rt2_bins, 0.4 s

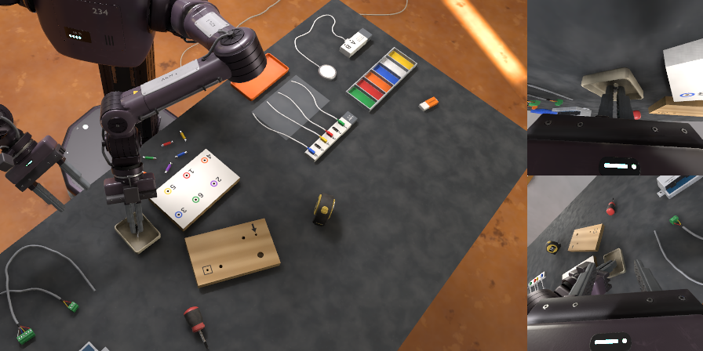R 582 78 160, 33 74 -58, 60 -64 -48, 60. L 572 201 22, 63 23 -75, -35 94 0, 6. Camera 1066 391 1185, -51 7 -86, -10 98 14

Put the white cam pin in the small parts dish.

0 128 128 128 128 128 128 117 128 128 127 128 128 126 205
